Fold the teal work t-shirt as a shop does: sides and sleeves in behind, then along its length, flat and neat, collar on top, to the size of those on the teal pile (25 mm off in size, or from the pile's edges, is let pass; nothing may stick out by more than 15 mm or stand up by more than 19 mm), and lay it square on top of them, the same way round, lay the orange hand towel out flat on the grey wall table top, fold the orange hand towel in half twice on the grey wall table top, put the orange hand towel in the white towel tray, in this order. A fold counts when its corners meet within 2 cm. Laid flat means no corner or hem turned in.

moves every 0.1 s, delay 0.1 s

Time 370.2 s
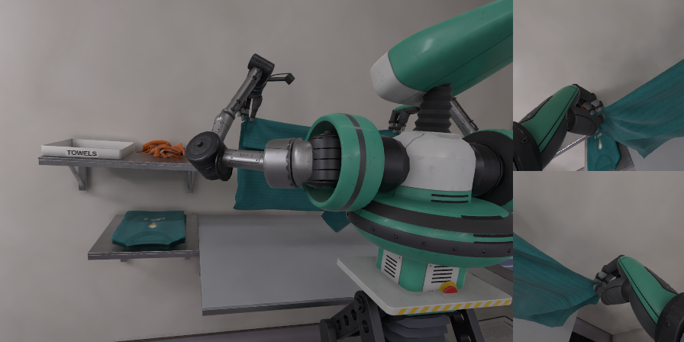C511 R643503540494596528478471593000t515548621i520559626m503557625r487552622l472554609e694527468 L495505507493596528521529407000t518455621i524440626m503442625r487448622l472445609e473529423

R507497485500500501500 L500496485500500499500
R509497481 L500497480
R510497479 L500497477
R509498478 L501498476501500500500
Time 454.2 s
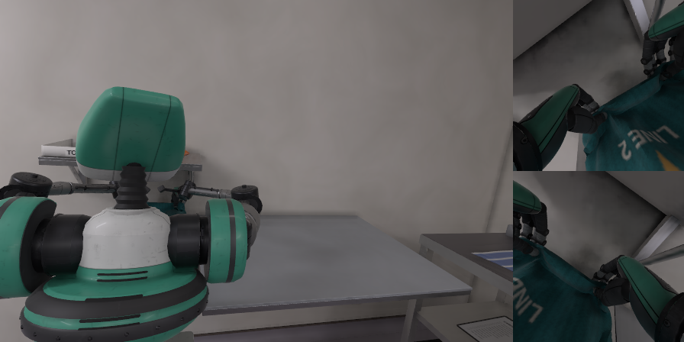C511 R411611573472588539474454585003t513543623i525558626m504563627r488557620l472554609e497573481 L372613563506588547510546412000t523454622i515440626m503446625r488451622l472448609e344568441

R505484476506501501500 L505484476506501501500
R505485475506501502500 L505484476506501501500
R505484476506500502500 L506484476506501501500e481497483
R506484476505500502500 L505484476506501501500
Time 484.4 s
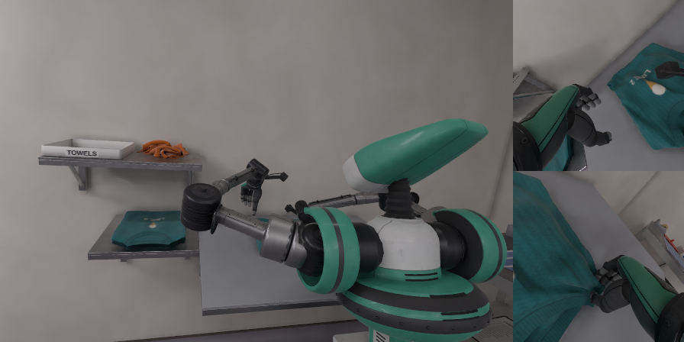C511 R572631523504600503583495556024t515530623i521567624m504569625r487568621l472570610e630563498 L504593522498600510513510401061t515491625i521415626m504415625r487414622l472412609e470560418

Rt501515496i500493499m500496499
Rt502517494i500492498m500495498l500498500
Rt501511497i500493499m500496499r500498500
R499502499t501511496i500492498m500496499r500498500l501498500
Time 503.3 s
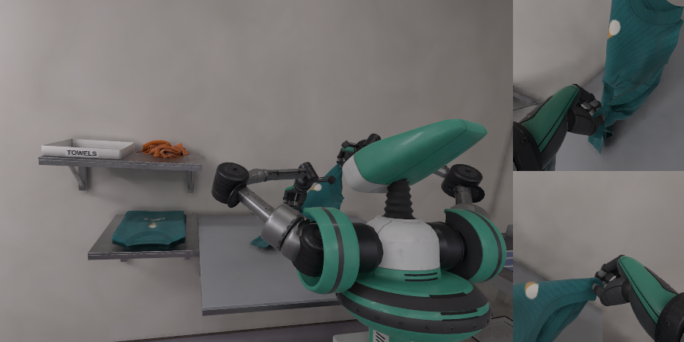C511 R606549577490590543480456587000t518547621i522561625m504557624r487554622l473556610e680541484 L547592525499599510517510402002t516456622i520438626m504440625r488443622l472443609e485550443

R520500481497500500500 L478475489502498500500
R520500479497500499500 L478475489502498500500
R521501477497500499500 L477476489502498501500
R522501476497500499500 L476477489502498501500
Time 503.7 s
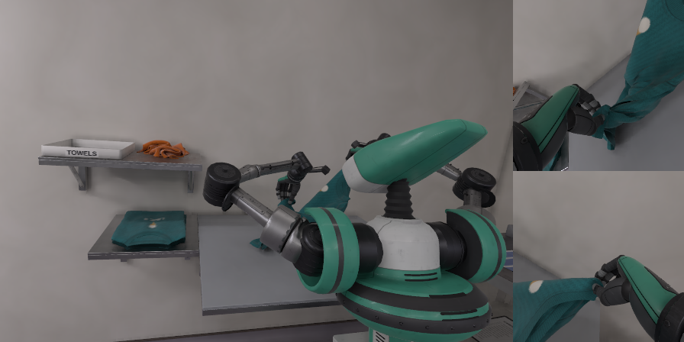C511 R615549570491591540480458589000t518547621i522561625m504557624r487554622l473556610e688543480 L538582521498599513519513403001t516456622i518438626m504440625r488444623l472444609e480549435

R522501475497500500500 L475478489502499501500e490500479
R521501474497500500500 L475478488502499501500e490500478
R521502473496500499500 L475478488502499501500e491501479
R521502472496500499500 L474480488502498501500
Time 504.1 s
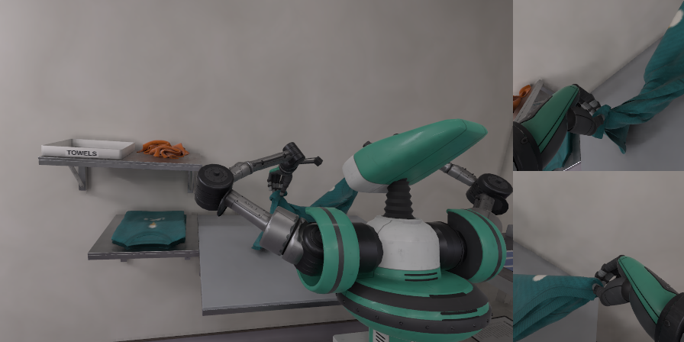C511 R624550560491592537480462590000t518547621i522560625m504557624r487554622l473556610e697547474 L529573516497599516520517404001t516456622i518438626m504440625r488445622l472444609e476550427

R520503473496500499500 L474481488502499501500
R519502474497500499500 L474482487503499501500l500501500
R519503473496500499500 L473483486503500501500
R518504472496500499500 L472484485503500501500
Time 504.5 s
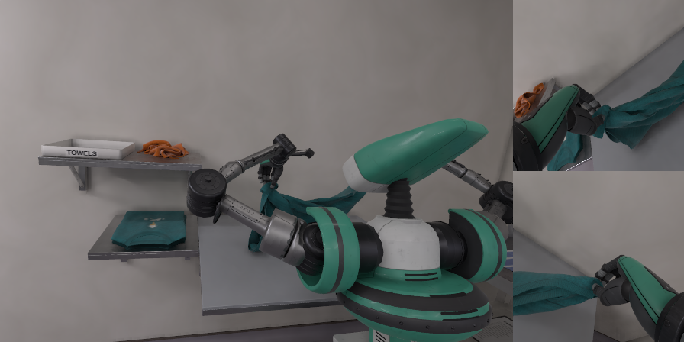C511 R632551549493594533480466592000t518547621i522560625m504557624r487554622l473556610e705551468 L518565511496598520521520404001t516456622i518438626m504440625r488445622l472444609e472552418

R517504473496499500500 L472485485502500501500
R515504475497499500500t501522488 L475487486502499501500
R513504479497500499500 L478490488502499501500
R510503484 L483493491502500501500
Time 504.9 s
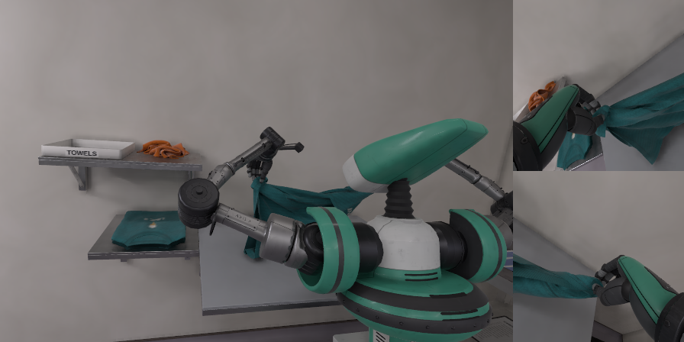C511 R639553539493595529479470593000t518547621i522561625m504557624r487554622l473556610e710556461 L508559505495597523521524405001t516456622i518438626m504440625r488445622l472445609e470556410

R506502489498500499500 L488495494
R504501493 L494497497
L497498498
hold
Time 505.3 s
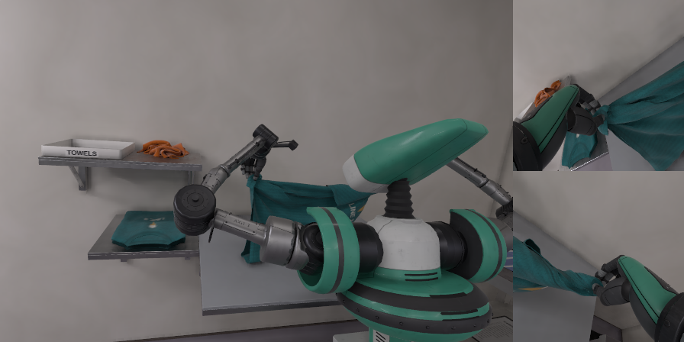C511 R642554533494596527479472594000t518547621i522561625m504557624r487554622l473556610e712559459 L503557502494597525521526406001t516456622i518439626m504440625r488445622l472445609e469559406

hold
hold
hold
hold
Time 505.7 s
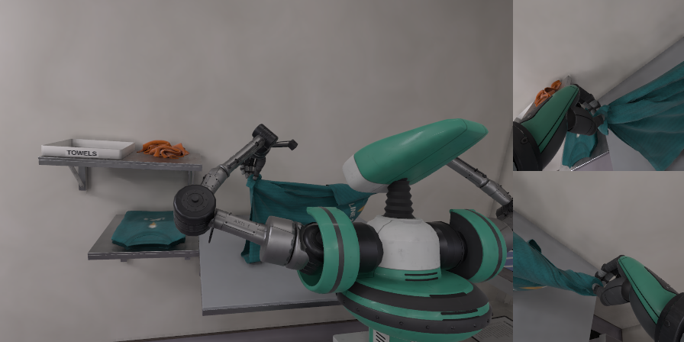C511 R643554533494596527479472594000t518547621i522561625m504557624r487554622l473556610e712559459 L502557502494597525521526406001t516456622i518439626m504440625r488445622l472445609e469559406

R500498500 L500498500501500500500
R500493499e500498502 L501493499e500497499
R500486498e499493502 L501486498e500492500
R501480497501500500500e499488501 L501480498e500486501
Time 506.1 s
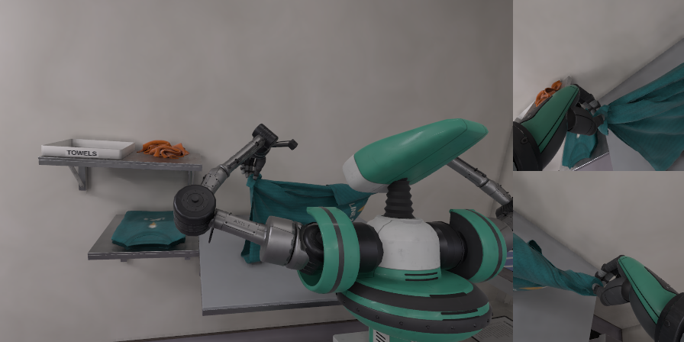C511 R642553533494596527479472594000t518547621i522561625m504557624r487554622l473556610e712559459 L502556502494596526521526406001t516456622i518439626m504440625r488445622l472445609e469559406

R501476497e499483500 L500476498e501484502
R500475498e498481501 L500474498e501483503
R500478500e498481501 L500478499e501484501
R500480501e499482499 L500480500e501483500
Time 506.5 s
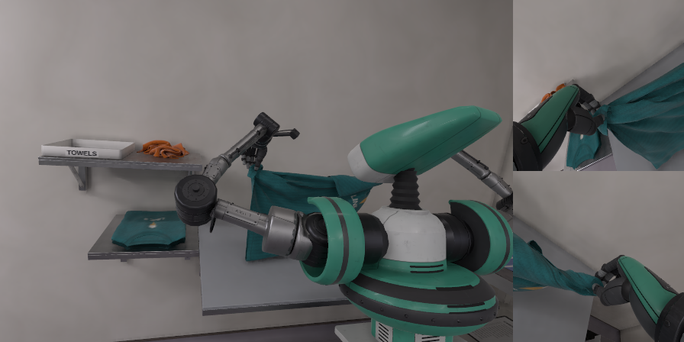C511 R643544532494596528479471593000t518547621i522561625m504557624r487554622l473556610e711552460 L503547501494596526521527406001t516456622i518439626m504440625r488445622l472445609e469552407

R500483500e500483498 L499483500e501484498
R500481499e499483499 L499481500501500500500e501484499
R500480499e499482498 L500481500e501482498
R500482500e500483498 L501482500e502483499
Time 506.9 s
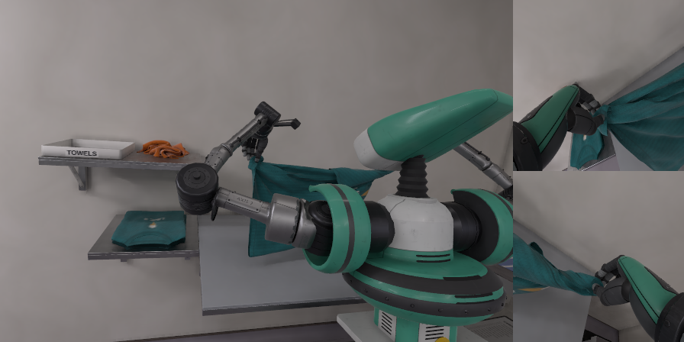C511 R643536532494596528479472594000t518547621i522561625m504557624r487554622l473556610e711545460 L503539501494596526521527406001t516456622i518439626m504440625r488445622l472445609e470545407

R501485500e500485498 L500484500e502485500
R501485501e499486499 L500484500e501486500
R500484500e499486499 L499485500e501486500
R500484500e499486499 L500485500e501485500
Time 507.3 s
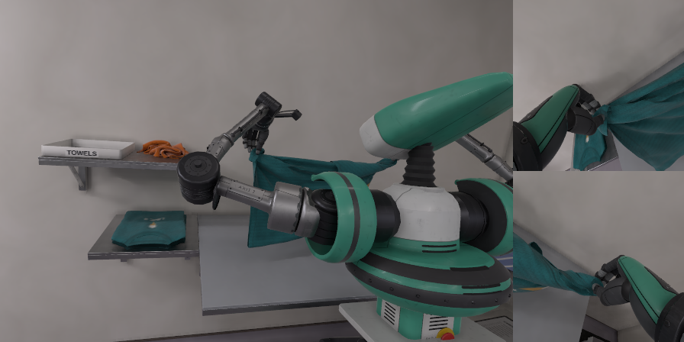C511 R643529533494596528479472594000t518547621i522561625m504557624r487554622l473556610e710538459 L503532502494596527521527406001t516456622i518439626m504440625r488445622l472445609e471539407

R500484499e500486499 L500485500e501485500
R500480500e499482499 L500479500e502482501
R500479500e499481499 L500479500m500509496e502482501
R500481500e498483500 L500481500499499500500e501483501
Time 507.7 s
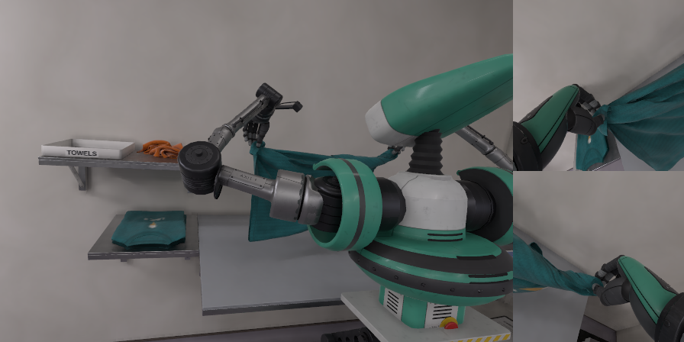C511 R643522533494596528479471594000t518547621i522561625m504557624r487554622l473556610e710532459 L503525502494596527521527406001t516456622i518439626m504440625r488445622l472445609e471532407

R500482500e498484501 L499482500e502484501
R500482501e498484500 L499482500e501484501
R500482501e498484501 L500483500e501486501
R500481500e498484501 L500481500500500500500e502485502
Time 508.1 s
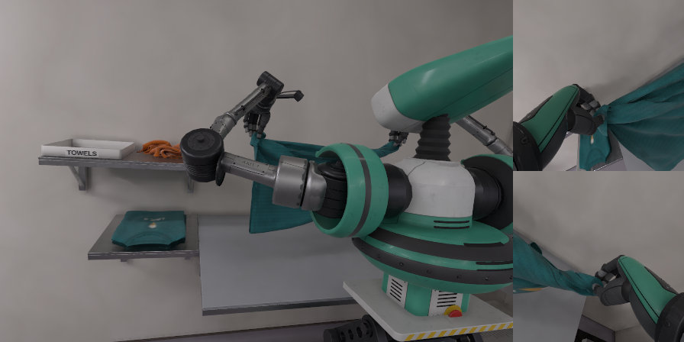C511 R643515533494596528479472594000t518547621i522561625m504557624r487554622l473556610e709525459 L503518502494596526521527406001t516456622i518439626m503441625r488445622l472445609e472526408

R500481500e498484501 L500481501e502485502
R500484500499500500500e498487502 L499483501e501487503
R500485501e498488502 L500485500e501488502
R500487501e499489501 L500487500e501489502
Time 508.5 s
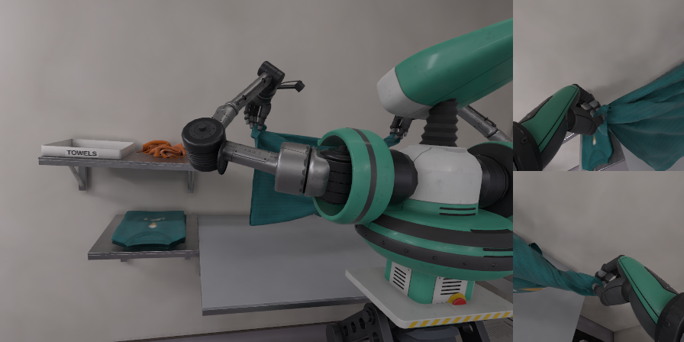C511 R643508533494596527479472594000t518547621i522561625m504557624r487554622l473556610e708519460 L503510502494596526521527406001t516456622i518439626m503441625r488445622l472445609e473520409

R500492501e499494502 L500493500e502496502
Re498501502 Le502502504
hold
hold
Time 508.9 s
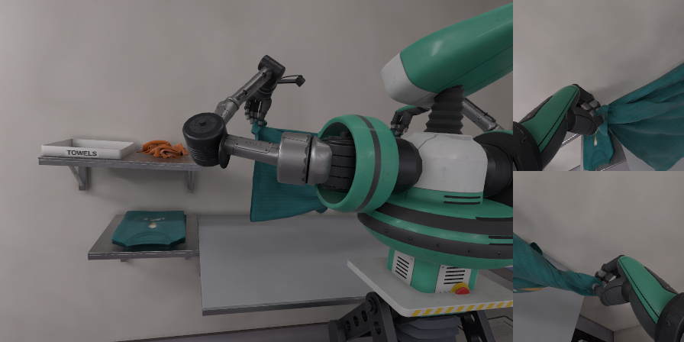C511 R643504533494596527479472594000t518547621i522561625m504557624r487554622l473556610e707516460 L503507502494596526521527406001t516456622i518439626m503441625r488445622l472445609e474518410

L499499500
hold
hold
hold
hold
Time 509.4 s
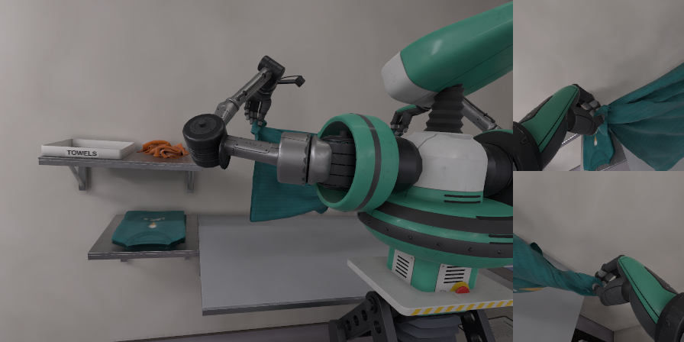C511 R642504533494596527479472594000t518547621i522561625m504557624r487554622l473556610e707517461 L502507502494596526521527406001t516456622i518439626m503441625r488445622l472445609e474518410

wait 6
R500499499500501500500
R500499499499503500500 L500499499
R500499498499507499500 L500499498
R500500498499510498500 L500499496
R500500496498514497500 L501500495
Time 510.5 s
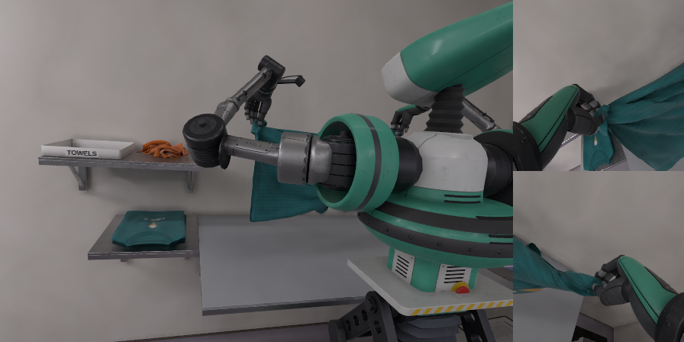C511 R643504533495596526483473595000t518547621i522561625m504557624r487554622l473556610e706516461 L503507502494596526521527406001t516456622i518439626m503441625r488445622l472445609e474518410

R500500496497517497500 L501500494
R500499496497519497500 L501500494
R500500496497519497500 L501500494
R500500496497519497500 L501501494
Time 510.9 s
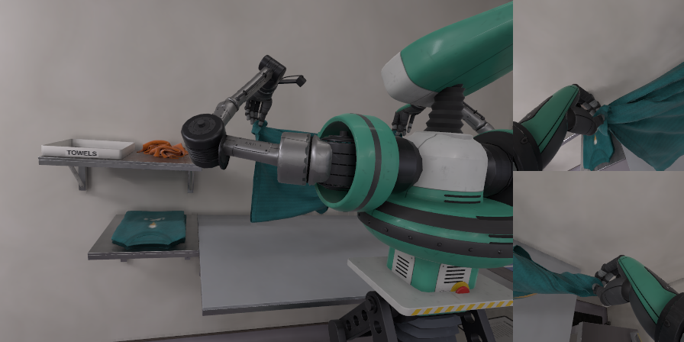C511 R643505532504597523504477597000t518547621i522561625m504557624r487554622l473556610e702514466 L503507500494596526521527406001t516456622i518439626m503441625r488445622l472445609e473518408

R500501496496519498500e486486510 L501500494
R500500496496519498500e490480505 L501500494
R501500495496518498500e493468498 L501500494
R501501495496518499500e495461492 L501501493
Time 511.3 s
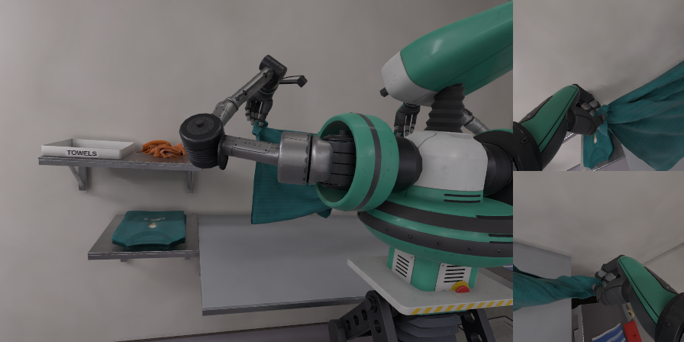C511 R643505530512598516529481594000t518547621i522560625m504557624r487554622l473556610e696509470 L504508498494596526521527406001t516456622i518439626m503441625r488445622l472445609e473518406

R502500495497518499500e495458488 L501500493501500500500
R502500495497518500500e492460488 L501500494
R502501495497518500500e489463489 L501501494
R503500496497519500500e486466490 L501501494
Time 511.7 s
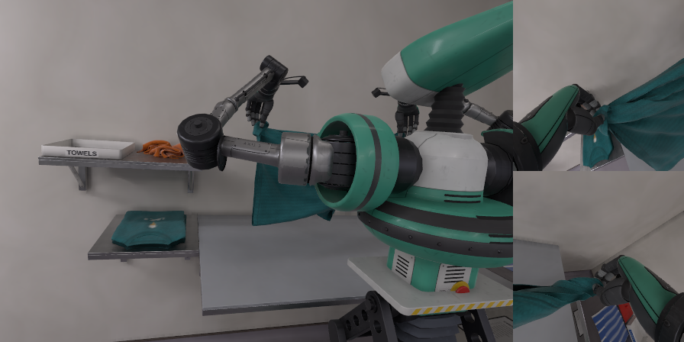C511 R644506528515599508551485585000t517547621i522560625m504557624r487554622l473556610e694493466 L504508496494596527521528406001t516456622i518439626m503441625r488445622l472445609e472518404

R503501496496518500500e484469491 L501501494
R503501496496518500500e483473492 L501502494
R502501495496518501500e483475493 L501501494
R502501495496518501500e482478493 L501501494
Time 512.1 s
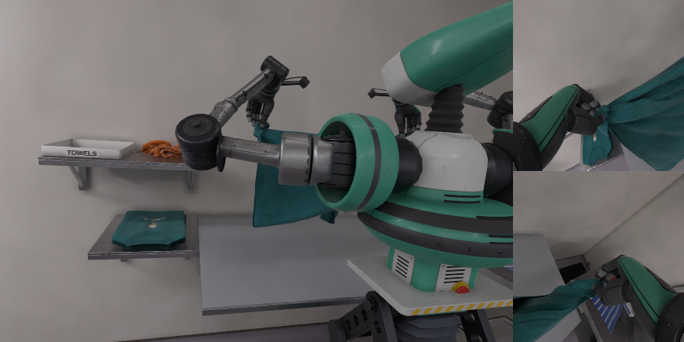C511 R644507526516599498571490570000t517547621i522560625m504558624r487554622l473556610e688481462 L505509493494596527521528406001t516456622i518439626m503441625r488445622l472445609e471518401

R502501495497517501500e482480493 L501501494
R503502495497517502500e482482494 L501502494
R503501495496517502500e483483494 L501501494
R503502495496517502500e482485496 L501501494
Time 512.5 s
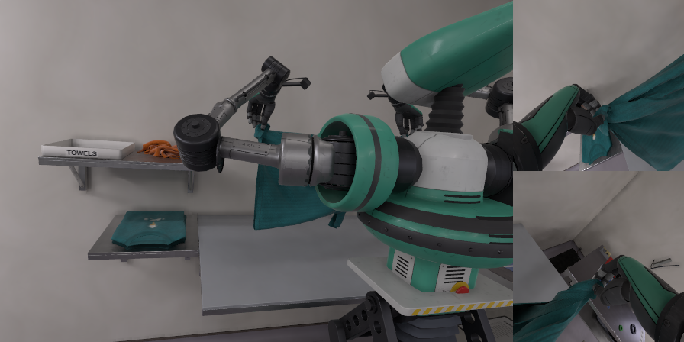C511 R645508523512599490586495551000t517547621i522560625m504558624r487554622l473556610e681472460 L505510491494596527521527406001t516456622i518439626m503441625r488446622l472445609e471518399

R503502495496517502500e482488496 L501502494
R503502494497517503500e484490496 L501502494
R503502494497516503500e485491496 L501502494
R503501495497514503500e488492497 L500501495
